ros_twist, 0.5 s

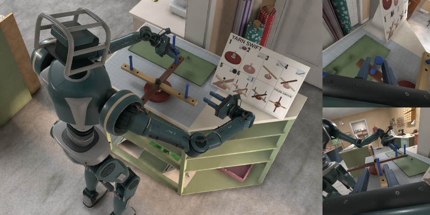R 479 -333 191, -1 100 -8, 100 1 0, 38. L 624 -15 135, 43 -65 -62, -84 -55 0, 30. Base. Camera -477 -877 1598, 44 39 -81, 67 -74 1

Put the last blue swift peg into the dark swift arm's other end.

right_twist: {linear: {x: 0.000, y: 0.000, z: 0.000}, angular: {x: 0.00, y: 0.00, z: 0.00}}
right_gripper: {position: 0.038}
left_twist: {linear: {x: -0.012, y: 0.020, z: 0.020}, angular: {x: 0.00, y: 0.00, z: 0.00}}
left_gripper: {position: 0.038}
cmd_vel: {linear: {x: 0.000, y: 0.000}, angular: {z: 0.000}}
